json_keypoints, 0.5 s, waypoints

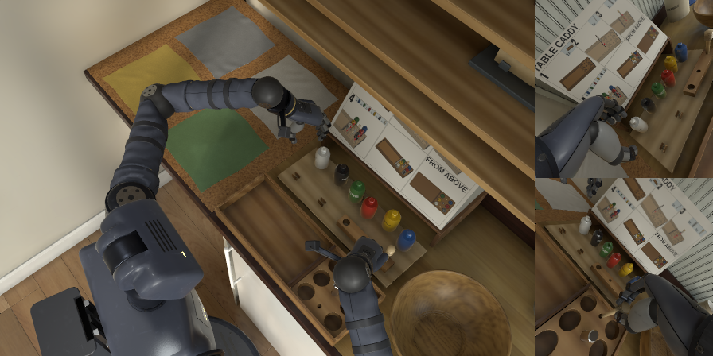R 502 -65 149, 0 0 -100, 87 50 0, 11, tips 15 34 124, 24 57 125, 6 61 125, -10 42 56, -22 42 51. L 557 288 182, 0 0 -100, -97 26 0, 55, tips 15 -12 124, 21 -81 125, 4 -81 125, -13 -82 122, -27 -84 109. Base. Camera 113 -374 1332, 22 45 -87, 90 -44 0
{"right": {"points": [501.7, -65.0, 268.7, 488.6, -72.3, 148.7, 515.2, -57.0, 148.8], "thumb": [15.1, 33.5, 124.1], "index": [23.6, 57.0, 125.3], "middle": [5.6, 61.4, 124.8], "ring": [-10.0, 42.5, 55.8], "little": [-22.0, 42.2, 50.8]}, "left": {"points": [556.9, 288.1, 302.2, 521.0, 297.6, 182.1, 593.3, 278.2, 182.3], "thumb": [14.5, -11.5, 124.0], "index": [21.1, -81.3, 125.0], "middle": [4.1, -81.4, 125.2], "ring": [-12.7, -82.3, 121.7], "little": [-27.3, -84.0, 109.0]}, "base": [0.0, 0.0, 0.000]}

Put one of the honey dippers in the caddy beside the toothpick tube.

{"right": {"points": [502.0, -64.4, 258.4, 493.2, -69.2, 138.4, 510.6, -59.2, 138.4], "thumb": [16.7, 49.3, 118.5], "index": [21.9, 49.0, 122.5], "middle": [5.6, 52.9, 121.1], "ring": [-10.5, 42.0, 56.4], "little": [-21.6, 42.2, 50.7]}, "left": {"points": [557.0, 288.1, 302.2, 521.0, 297.7, 182.1, 593.7, 278.2, 182.3], "thumb": [14.6, -11.3, 124.0], "index": [21.0, -81.2, 125.0], "middle": [4.1, -81.6, 125.3], "ring": [-12.6, -81.8, 121.7], "little": [-27.3, -83.2, 109.0]}}
